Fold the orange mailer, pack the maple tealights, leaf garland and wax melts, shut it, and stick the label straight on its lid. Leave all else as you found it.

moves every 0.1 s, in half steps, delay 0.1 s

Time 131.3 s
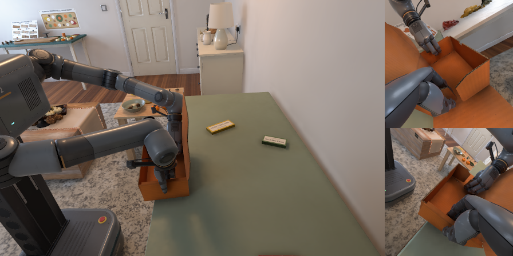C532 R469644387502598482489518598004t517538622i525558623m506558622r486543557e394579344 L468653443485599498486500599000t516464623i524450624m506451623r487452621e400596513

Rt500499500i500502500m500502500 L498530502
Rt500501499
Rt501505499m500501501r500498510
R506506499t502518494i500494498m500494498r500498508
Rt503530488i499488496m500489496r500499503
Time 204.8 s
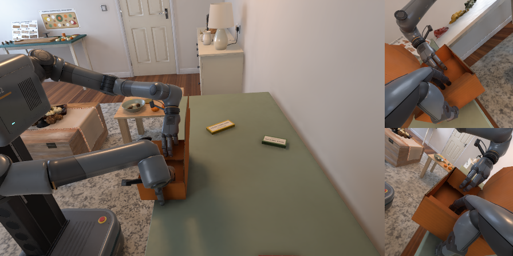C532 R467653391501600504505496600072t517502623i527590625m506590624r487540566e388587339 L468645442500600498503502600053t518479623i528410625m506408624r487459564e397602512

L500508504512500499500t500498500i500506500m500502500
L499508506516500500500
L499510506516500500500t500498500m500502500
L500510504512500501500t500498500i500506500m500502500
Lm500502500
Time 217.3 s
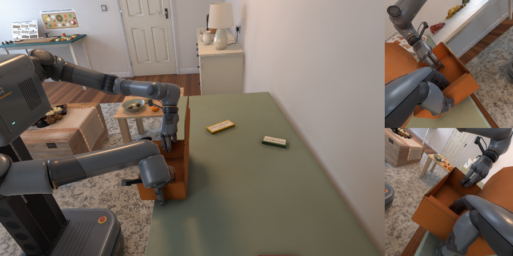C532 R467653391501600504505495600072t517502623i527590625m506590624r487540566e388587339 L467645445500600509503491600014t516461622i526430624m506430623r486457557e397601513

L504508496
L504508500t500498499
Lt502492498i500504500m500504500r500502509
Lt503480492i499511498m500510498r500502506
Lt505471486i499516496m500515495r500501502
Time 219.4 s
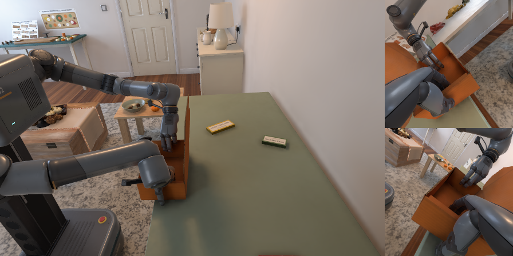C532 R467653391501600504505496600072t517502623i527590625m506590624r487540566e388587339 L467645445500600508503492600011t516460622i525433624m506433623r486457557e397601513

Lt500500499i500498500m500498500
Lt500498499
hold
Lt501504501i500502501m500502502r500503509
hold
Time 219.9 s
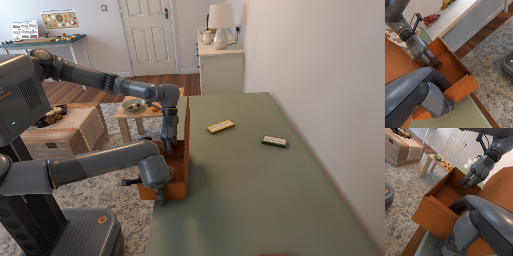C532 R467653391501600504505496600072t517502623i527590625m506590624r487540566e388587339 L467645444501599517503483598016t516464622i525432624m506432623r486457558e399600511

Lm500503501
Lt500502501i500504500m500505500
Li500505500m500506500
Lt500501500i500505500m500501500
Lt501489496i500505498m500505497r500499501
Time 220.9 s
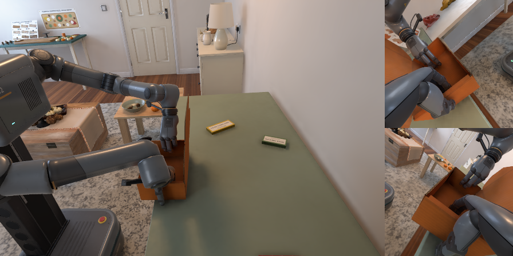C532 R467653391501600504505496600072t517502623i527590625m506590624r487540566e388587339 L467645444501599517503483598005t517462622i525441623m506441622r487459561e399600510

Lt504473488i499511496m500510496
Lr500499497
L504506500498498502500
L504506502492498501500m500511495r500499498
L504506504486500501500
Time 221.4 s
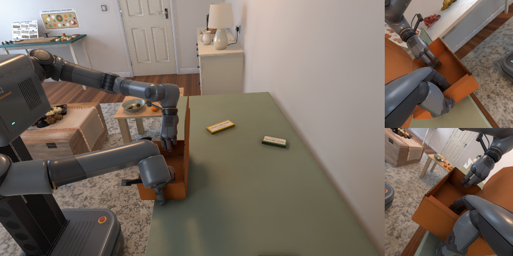C532 R467653391501600504505496600072t517502623i527590625m506590624r487540566e388587339 L467645444501599516503484599004t517461622i525441623m506441623r486458557e399600511

L504504504484500502500
L504504504486500501500
L504502504486500501500
L504502502488500501500
hold
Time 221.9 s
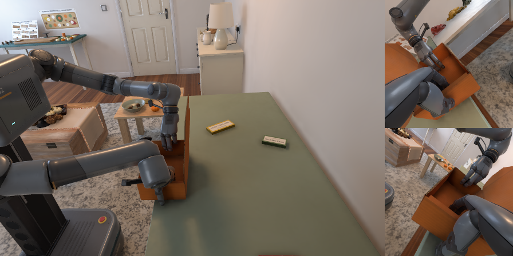C532 R467653391501600504505496600072t517502623i527590625m506590624r487540566e388587339 L467645445500600502503498600004t517461622i525440624m506440624r486457557e396602514

hold
hold
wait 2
L504514500506500501500t504480491i499511496m500510495
L502524500512500501500t503483493i499509497m500509496
L502530500510498501500t503485494i499508497m500508496
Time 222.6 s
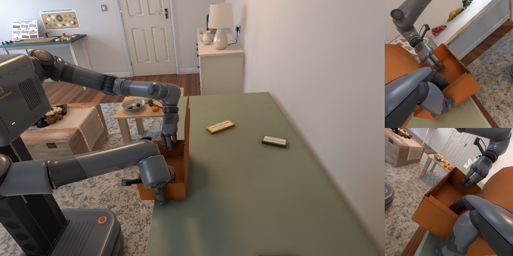C532 R467653391501600504505496600072t517502623i527590625m506590624r487540566e388587339 L467645445501600503504497600004t517461622i525440624m506440624r486457556e396603514

L502536502506498503500t502487495i500507498m500507497
L502542504504500504500i500505498m500506497
L503546506504500504500t502488496m500505498
Li500504499
L503542506m500504499
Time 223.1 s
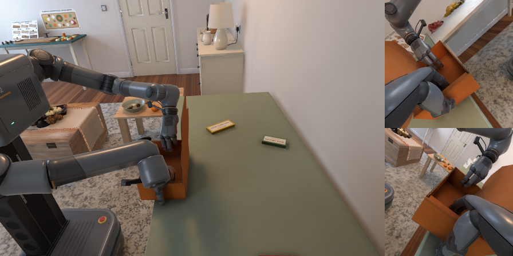C532 R467653391501600504506496600072t517502623i527590625m506590624r487540566e388587340 L467646444503600508503492600005t517462622i525441623m506441623r486457555e397602512

Lt501488496i500503499
hold
hold
L503538506499498508500t501494498i500501500m500502499r500500501
L503536506497498508500t500499500i500500501m500499500
Lt500501500i500499500
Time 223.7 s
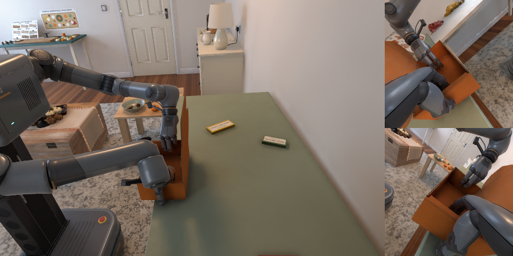C532 R467653391501600504506496600072t516502623i528590625m506590624r487541566e388587340 L467646444503600506503494600007t517464623i525441623m506442623r486457554e396603513

L503534506t500499500r500500501
L501522506497498508500t500499499i500498500m500499500
L501508506495498509500t500500499i500497500m500498500
L502496504493500507500t500508500i501491501m500491501r500501504
L502486502492500505500t500513500i501490501m500490501r500502508
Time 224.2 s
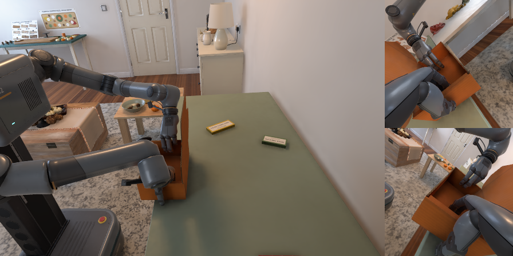C532 R467653391501600504505496600072t517502623i528590625m506590624r487541566e388587339 L467646444501600503503496600011t517467622i525439623m506439623r486457555e396603513

L502490500494500503500t500511501m500491501r500501506
L504500500r500501506
Lt500501501r500501505
Li500499500r500501505
hold
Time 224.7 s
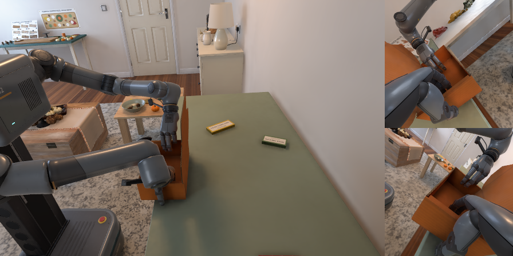C532 R467653391501600504505496600072t517502623i528590625m506590624r487540566e388587339 L467643444500600500503500600033t517478624i526429624m506429624r487460564e396603514

hold
hold
L504508500
hold
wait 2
R502502500492498503500t500504501i500499500m500498501 L506508499t500494499i500504500m500504500
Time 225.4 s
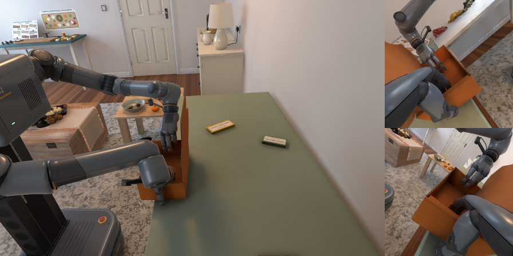C532 R467653391501600504505496600072t517502623i528590625m506590624r487540566e388587339 L467644444500600500503500600033t517478624i526429624m506429624r487460567e396603514

R504476502490496503500t500507501i500497500m500496501r500500498e508468497 L506510499
R506454499490496501500m500496500r500500497 Lt500494500m500504501
R503446492490498499500t500505500i500497500m500497500r500500497 Li500504500m500504500
R500468480490500499500t500505500i500496500m500496500r500500497 Lt500497500i500504500m500505500
R501494472492500501500t500500499i500498499m500495500r500500504 Lt500496500i500504500m500505500
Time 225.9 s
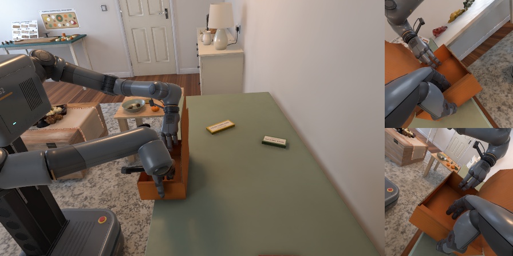C532 R468643390500600497503503600061t517509624i527587625m506586625r487540563e389581338 L468644444500600500503500600021t517471624i525434624m506434625r487460567e396603514

R502512480t500501499i500497499m500495500 Lt500496500i500504500m500505500
R503514492496500500500t500502500i500496500m500495500r500500504 Lt500496500i500504500m500505500
R500512498t500504500i499495500m500495500 Lt500496500i500504500m500505500
Rt500504500i500495500m500495500 Lt500496500i500504500m500505500
Rt500504500i500495500m500495500 Lt500496500i500504500m500500499
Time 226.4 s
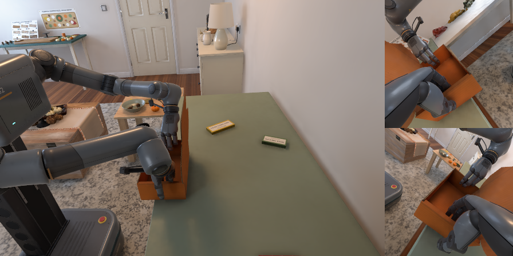C532 R468644386501600493503507600050t517513624i527580625m506578625r487540565e389580338 L468644444500600500503500600009t517466624i525440624m506441625r487460567e396603513

Rt500504500i500495500m500495500 Lt500501500i500504500m500499499
Rt500504500i500495500m500495500 Lt500496499i500501500m500503499
Rt500504500i500495500m500495500 Lt501491497i500503498m500506498r500500498
Rt500504500i500495500m500495500 Lt501485495i500505497m500508497r500500497
Rt500504500i500495500m500495500 Lt502485495i500506498m500508497
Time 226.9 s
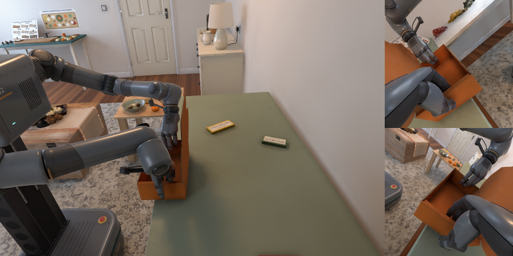C532 R468644386501600493503507600037t517518624i526573625m506570625r487540565e389580338 L468644444500600500503500600006t517464624i524442624m506442624r487460566e396603513

Rt500505500i500495500m500495500 Lr500500497
Rt500505500i500495500m500495500 Lr500500497
Rt500505500i500495500m500495500
Rt500505500i500495500m500495500 Lr500500497
Rt500505500i500495500m500495500 L500502500
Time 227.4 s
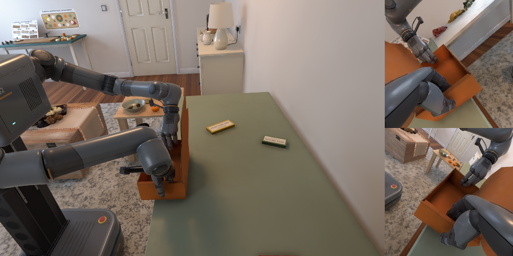C532 R468644386501600493503507600022t517525624i525565625m506563625r487540565e389580337 L468644444500600500503500600005t517464623i524442624m506443625r487460561e396603513

Rt500505500i500495500m500495500
Rt500505500i500495500m500494500 L500502500r500499498
Rt500505500i500495500m500494500
Rt500506500i500495500m500500499
Rt499506500i500495500m500500499 Lr500499499
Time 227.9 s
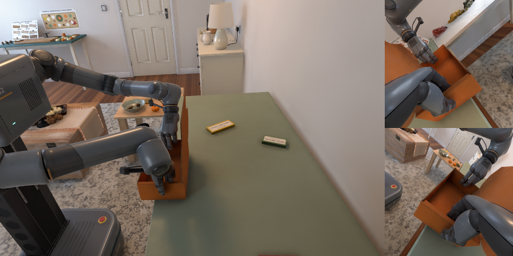C532 R468644386501600493503507600008t517532624i524558625m506557626r487540565e389580337 L467644444500600500503500600005t517464623i524442624m506443625r487459558e396603514

Rt500502500i500499500m500497499
R500518496t500506497i500497498m500493498r500500501
R500530496t501512496i500494497m500491497r500500498
R499538494t502515494i499493497m500491496r500500497
R499540492r500501498
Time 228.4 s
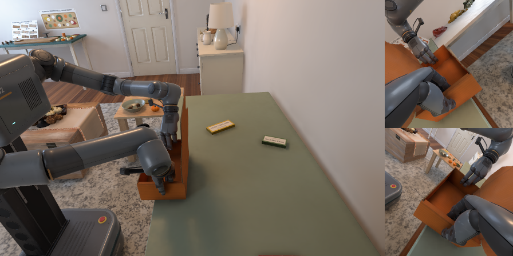C532 R468645386502600493503507600005t517533624i524555624m506554624r487541562e389580338 L467644444500600500503500600005t517463623i524442624m506442625r487458557e396603514

R497544490r500501498
R497548488499502506500r500501498
R497548486499502506500r500500499
hold
Lt502488496i499507497m500509496r500499499
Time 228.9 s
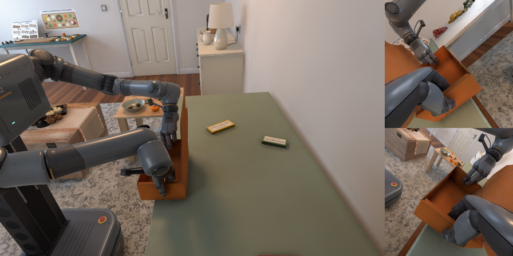C532 R469646387503600492502508600005t517532623i524553623m506552623r486543556e389581339 L467643444500600499503501600005t516463623i525442625m506442625r487458557e396603514

hold
hold
R497528490505504508500t501509498i500498499m500498499r500500501
R497514494509504507500t500500499i500499500m500499500
R497514494t500499500i500501500m500501500
R497510492t500499500i500502500m500502500
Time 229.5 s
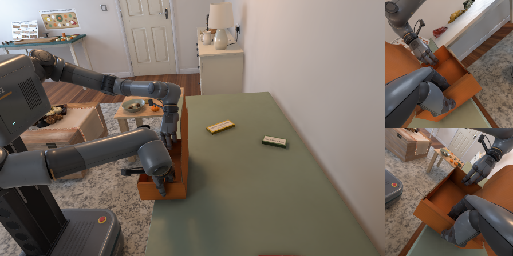C532 R468646387502600493502507600006t517530624i524553623m506552623r486544556e389581338 L467644444500600500503500600005t517463623i525442624m506442625r486457556e396603514

R495496492506502503500t500499500i500503500m500503500e495488490
R493480491510502503500t500499500i500503500m500503500
R493482491510502501500i500502500r500500499
R493494491506502501500t500505500i500503501m500502501r501497510
R495504494t500507500i500503501
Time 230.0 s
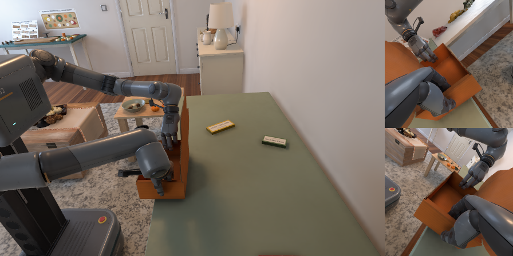C532 R467643385500600499503501600014t516528624i525558624m506558624r486543556e387580335 L467644444500600500504500600005t517463623i524442624m506442625r486457556e396603514

R498508498t500507500
Rt500506500
Rt500506500
Rt500505500
Rt501504498i500497499m500496498
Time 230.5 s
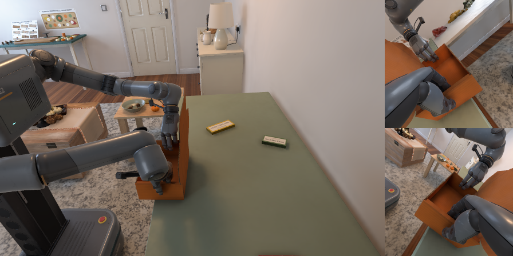C532 R466643385500600500503500600008t516536624i525561625m506560625r487540566e387580335 L467644444500600500504500600005t517464623i524442624m506442625r486457556e396603514

Rt502510496i499494498m500493497r500500498
Rt502516493i499491497m500489495r500500497
Rt502518493
Rr500500497
Rt502516494r500500497 Li500505498m500510495
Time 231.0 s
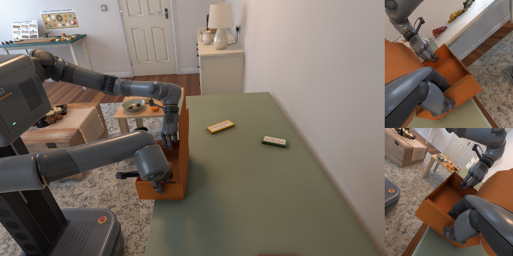C532 R466644385500600500503500600004t516538623i525559624m506559625r487540563e387580335 L467644444500600500504500600005t517464623i524442624m506442625r486457556e396603514

hold
Rr500500497
hold
hold
Rr500501498
hold
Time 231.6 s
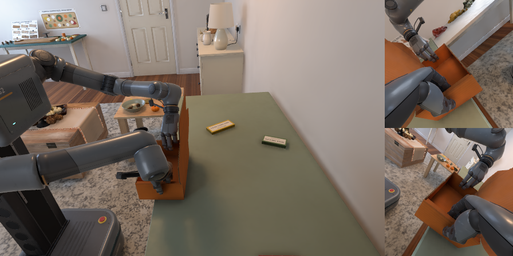C532 R466644385500600500503500600004t516538623i525559624m506559625r487541558e387580335 L467644444500600500504500600005t516464623i524442624m506443624r486457556e396603514

R498500498
Rr500501499
hold
hold
R500516500496502500500
R500528500492506499500
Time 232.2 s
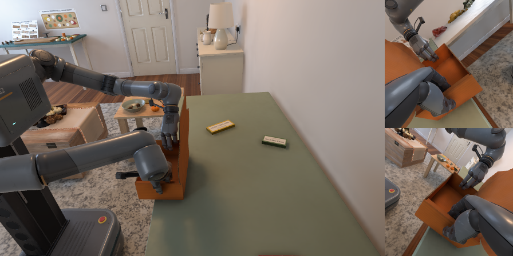C532 R466644385500600499504501600004t516538623i525559624m506558624r486542557e387580335 L467644444500600500504500600005t516464623i524442624m506443624r486457556e396603514

R498532498492504501500t502515495m500492497r500501500
R498538498494502503500m500492497
R500544496
R499546494496500502500
hold
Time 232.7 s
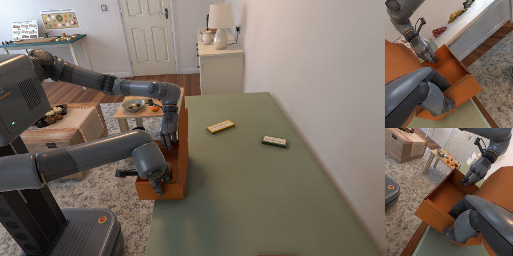C532 R466645385502600495506505600004t516537623i524558624m506558624r486543555e387581335 L467644444500600500504500600005t516464623i524442624m506442624r486457556e396603514

hold
R497544492
hold
hold
R497540494t501508498i500498500m500497499r500500501
R498538496t500501500i500500501m500499500r500500501 Lt503487496i500505499
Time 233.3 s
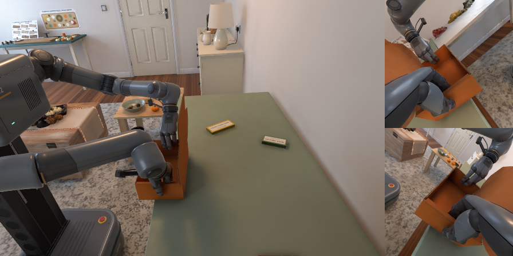C532 R466645386503600494505506600005t516536624i524557624m506557624r486543554e387581335 L467644444500600500504500600005t516464623i524442624m506442624r486457556e396603514

R498536496t500499500i500501500m500501500r500500501
Rt500499499i500502499m500502500r500500501
Rt500500499i500503499m500503500
Ri500501500m500502500r500500501
Ri500499500
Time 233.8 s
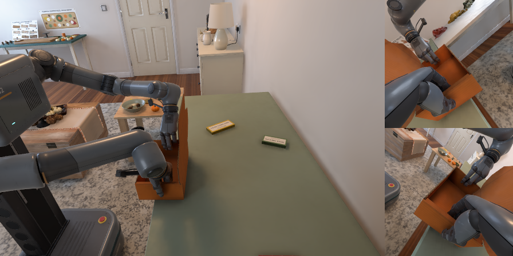C532 R467646386503600494505506600011t516532624i525560623m506559624r486542552e387581335 L467644444500600500504500600005t517463623i525442624m506442625r486457556e396603514

hold
Rt501503500r500501503
hold
R497526492503502508500t501500499i500502500m500503500
R497506494507502507500t501492499i501510501m500509500r500500508
R500482498511502507500t501497499i500504501m500503500r500500513
R502454498511502505500t500493500i501507501m500506501r500500515e497476490
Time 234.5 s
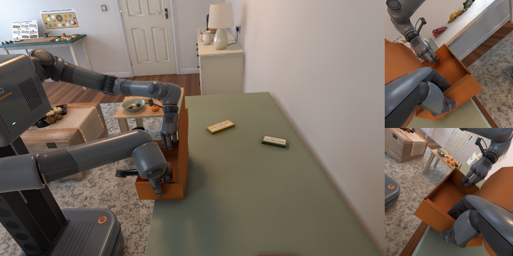C532 R466645386501600496506504600019t517529623i525564624m506565624r486542556e387581335 L467644444500600500504500600005t517464623i524442624m506442624r486457556e396603514

R501432494508500503500t500491501i501510501m500509501r500500510e497464488
R502436478508500501500t500486500i501515500m500515500r500499503
R504456459508500501500t500483500i502517500m500517500
R504488453508500501500t500482500i502518500m500517500
R504512457i501512500r500499499
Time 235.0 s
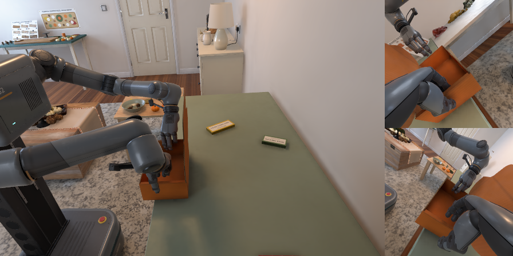C532 R467631378500600505506495600060t517509624i527585625m506585625r487541567e384576331 L467644444500600500504500600005t517464624i524442624m506443624r486457556e396603514

R502514476
hold
Rm500501500
hold
hold
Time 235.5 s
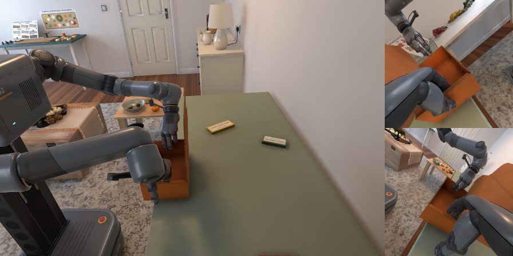C532 R467632375500600505506495600073t517502624i528591625m506591625r487540567e384577331 L467644444500600500503500600005t517464624i524442624m506443624r486457556e396603514

R516506498500492500500
R528510499500484500500
R520514502500488500500
R506516501
R498516498
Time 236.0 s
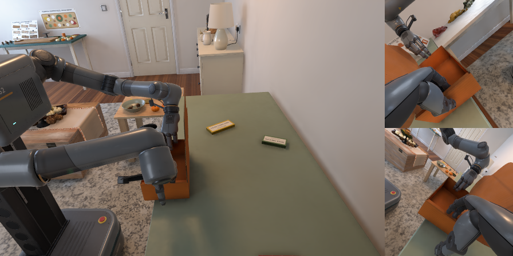C532 R472634376499600506498494600073t517502624i528591625m506591625r487540567e389578337 L468644444500600500503500600005t517464624i524442624m506443624r486457556e396603514

R498522498
R500526498
R500530498
hold
hold
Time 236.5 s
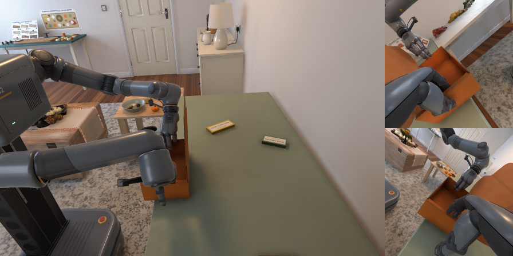C532 R471635376501600508498492600074t517502624i528592624m506592623r487540567e389579338 L467644444500600500503500600005t517464624i524442624m506443624r486457556e396603514

Rm500500502
hold
hold
Ri500499501m500500502 Lt501487496 B504500500
B515500500
B530500500
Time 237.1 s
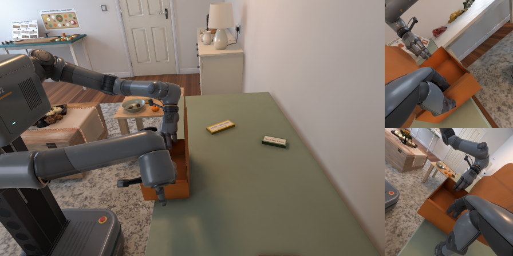C532 R472635376501600508498492600074t517502624i528592625m506592624r487540567e390579338 L468644444500600500503500600005t517464624i524442624m506443624r486457556e396603514

R510526497494500503500 B541500499
Ri500496500m500497501 B544500498
B539500498
Ri499495500m500497500 B528500499
Ri499494501 B514500499
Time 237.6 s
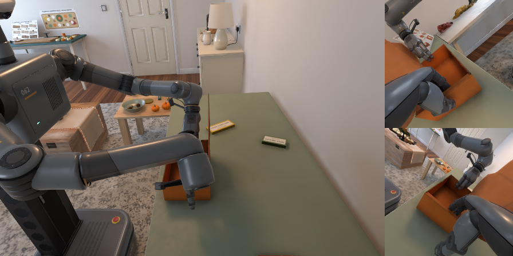C532 R494638375499600506498494600075t517502624i528594624m506593626r487540567e410580337 L490644442499600500504500600005t517463623i524442624m506442624r486457556e416603513

Rm500497499 Lt502488496m500511494
R496498496m500497499
Ri499494500m500497499
Ri499494500m500497499
Ri499494500
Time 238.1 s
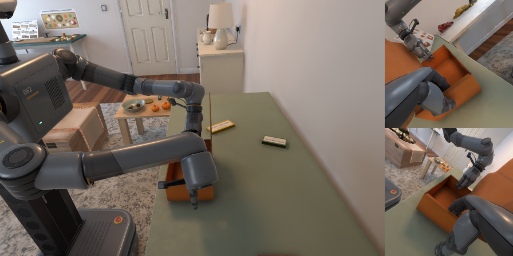C532 R495638374500600505498495600074t517502624i528592625m506592625r487540567e413580337 L491644442500600500504500600005t517463623i525442624m506442624r486457556e420603512

hold
hold
R498500500i499494501 L498500500500500500500
R500502500 L500502500 B508500500
Ri499495500 B522500500
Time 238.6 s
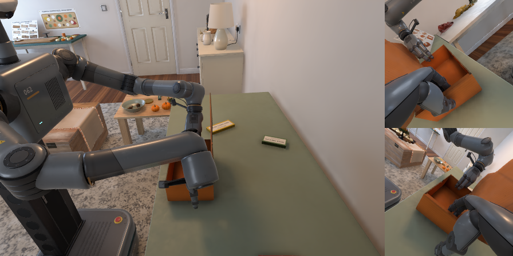C532 R495638375500600505498495600072t517502624i528590625m506590624r487540567e413580337 L491644442500600500504501600005t517463623i525442624m506442624r486457556e420603512

Rm500501500 B535500499
B542500499
Ri500497500 B543500499
Rm500501500 B536500500
Ri500497500 B523500500
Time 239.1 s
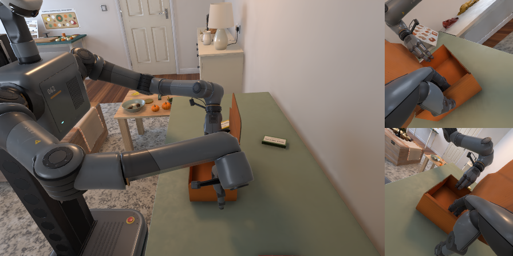C532 R516638374499600505498495600072t517502624i528590625m506591624r487540567e432580336 L512644441499600499504501600005t517463623i525442624m506442624r486457556e438603511

hold
Ri500497500
hold
Ri500497500
Ri500498501
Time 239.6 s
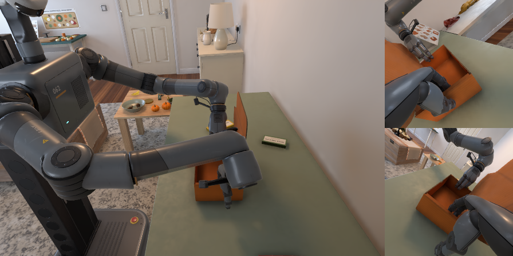C532 R519638373500600505498495600073t517502624i528590624m506591624r487540567e437580336 L515644440500600500504500600005t517463623i525442624m506442624r486457556e444603511

hold
hold
hold
hold
hold
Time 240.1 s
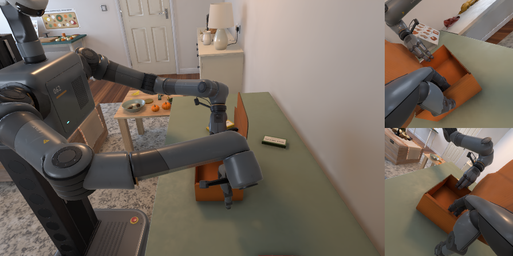C532 R519638373500600505498495600073t517502624i528592625m506592624r487540567e437580336 L515644441500600500504500600005t517463623i525442624m506442624r486457556e444603511

R500502500i500497500 L500502500 B503500500
B513500500
B527500500
B538500500
B544500499
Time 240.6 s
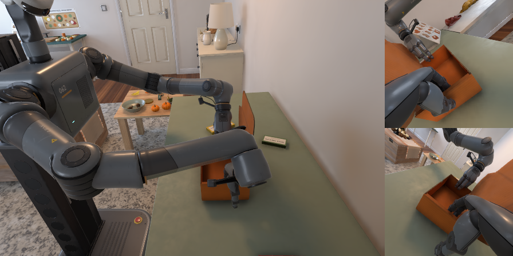C532 R526637373500600505498495600073t517502624i528591625m506592624r487540567e443580335 L522643440500600500504500600005t517463623i525442624m506442624r486457556e450603511

B541500499
Ri500497500 L498500500 B531500500
B516500500
hold
Ri500497500
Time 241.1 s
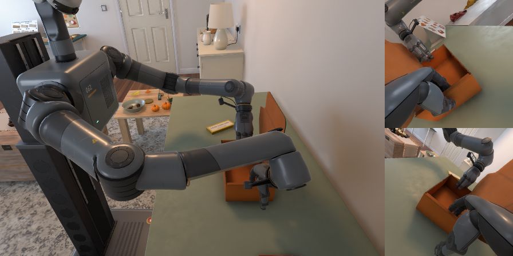C532 R544639372499600505498495600073t517502624i528591625m506592624r487540567e461580335 L540644439499600500504500600005t517463623i524442624m506443624r486457556e468603509

hold
hold
hold
hold
hold
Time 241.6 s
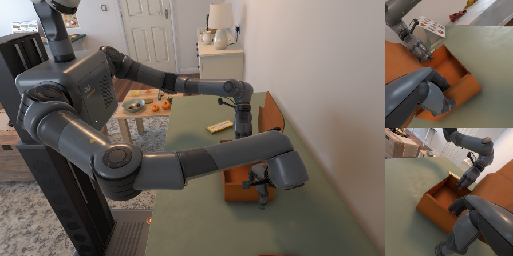C532 R543638372500600505498495600073t517502624i528591625m506592624r487540567e461580335 L539644439499600500504500600005t517463623i524442624m506443624r486457556e468603509

hold
hold
hold
R500502500 L500502500 B505500500
Ri500498500 B516500500
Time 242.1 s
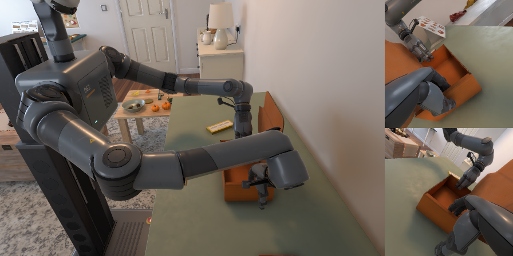C532 R543638372500600505498495600073t517502624i528591625m506592624r487540567e461580335 L539644439500600500504500600005t517463623i524442624m506443624r486457556e468603509

B529500500
B541500500
B549500500
B553500500
B552500500
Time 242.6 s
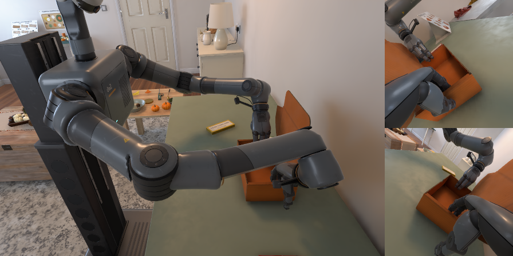C532 R563638371500600505498495600073t517502624i528591624m506592624r487540567e478580334 L559644438500600500504500600005t517464623i524442624m506443624r486457556e485603509

Ri500498501 B547500499
B539500499
B527500500
B514500500
hold
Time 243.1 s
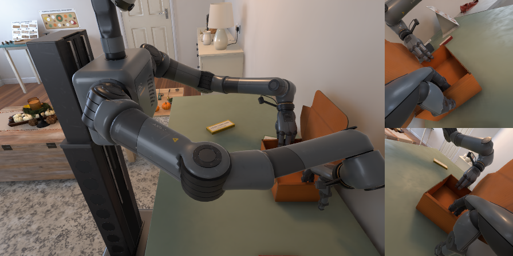C532 R585639370499600505498495600073t517502624i528591625m506592624r487540567e502580332 L581644437499600500504500600005t517464623i524442624m506443624r486457556e508603507

Ri500498500
Lt501488496i500506497m500510495
hold
hold
hold
